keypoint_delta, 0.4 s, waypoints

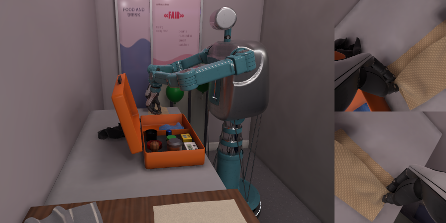R -75 475 1632, 52 85 4, -85 52 -11, 0, tips 14 41 125, 22 50 126, 4 50 126. L -54 475 1419, 51 86 10, 85 -51 12, 0, tips 15 -38 125, 22 -49 125, 5 -47 125. Base. Camera 1340, 0 31 95, 100 0 0

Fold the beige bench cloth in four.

R475525497508493500509495500t502515495i499491496m500495498 L473525496509494501510495502t501486495i498508496m500504498 B500500500
